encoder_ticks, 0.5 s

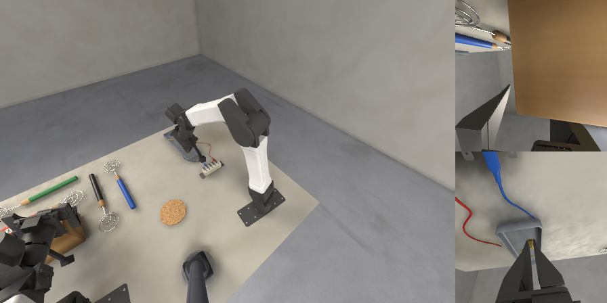R joints 20 16 105 31 90 4, 443 -160 44, 43 15 -89, -28 96 2, 9. L joints -4 -49 169 -18 79 -16, 353 300 118, 97 -12 -20, 16 96 23, 75. Camera -94 -42 642, 55 -35 -76, -53 -84 0
2274,2235,3244,2404,3078,2093,9,2004,1488,3971,1840,2950,1871,75

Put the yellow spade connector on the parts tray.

2269,2257,3275,2367,3076,2090,0,2004,1488,3971,1840,2950,1871,75
